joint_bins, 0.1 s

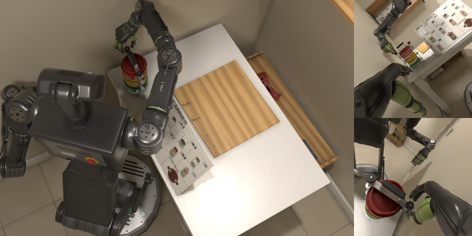R joints 87 2 -95 42 129 -87 -96, 517 24 234, 0 0 -100, -67 74 0, 31, tips 14 24 124, 23 69 126, 7 69 126, -10 41 66, -22 39 60. L joints -35 12 38 132 86 -85 -66, 234 252 143, 21 -31 -93, -55 75 -37, 96, tips 15 12 123, 21 -106 124, 4 -106 125, -13 -107 122, -28 -104 102. Torso joints 471. Base. Camera -356 -372 1650, 39 6 -92, 24 -97 4

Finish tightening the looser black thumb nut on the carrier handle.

127 128 128 127 127 128 127 83 128 128 128 128 128 128 128 128 128 128 128 128 128 128 128 128 128 128 128 128 128 128 255 128 128 128 128 128 128 128 128 128 128 128 128 128 128 128 128 128 128 128
